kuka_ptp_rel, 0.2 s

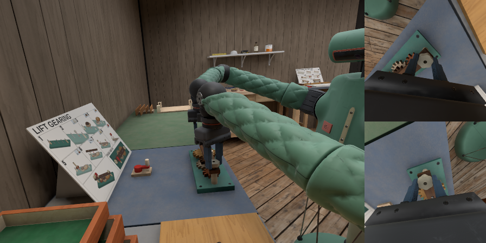R joints 114 35 -104 110 -72 84 165, 697 -61 90, 0 0 -100, -100 5 0, 35. L joints 91 49 -75 116 -83 104 -166, 682 199 91, 0 0 -100, 80 60 0, 34. Torso joints 475. Base. Camera 760 764 380, 2 -97 -25, -100 0 -7

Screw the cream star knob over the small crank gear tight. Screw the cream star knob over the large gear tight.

R: PTP_REL {A1 0.02, A2 -0.02, A3 -0.03, A4 0.00, A5 0.01, A6 -0.01, A7 0.26}
R: GRIP(45.7)
L: PTP_REL {A1 -0.13, A2 0.09, A3 0.14, A4 -0.11, A5 0.29, A6 -0.18, A7 0.00}
L: GRIP(46.4)
